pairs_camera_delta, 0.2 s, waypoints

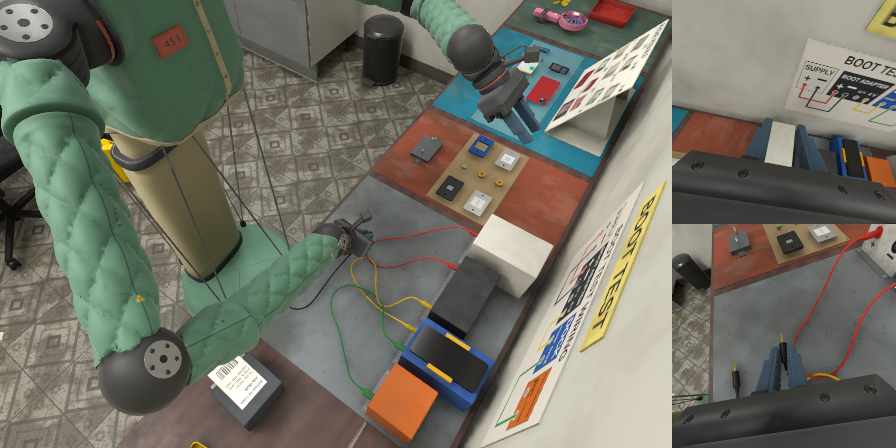R 85 31 1175, 49 -5 87, 74 56 -38, 10. L 395 -188 867, 66 72 22, -59 67 -44, 32. Base. Camera 1058, -1 -56 -83

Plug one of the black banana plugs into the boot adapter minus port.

R: position x=+30 y=+1 z=-24 rotation rx=+0.4 ry=+8.3 rz=+11.7 grip=-10 | L: position x=+0 y=+0 z=+0 | base forward=+0 left=+0 turn_left=+0.0
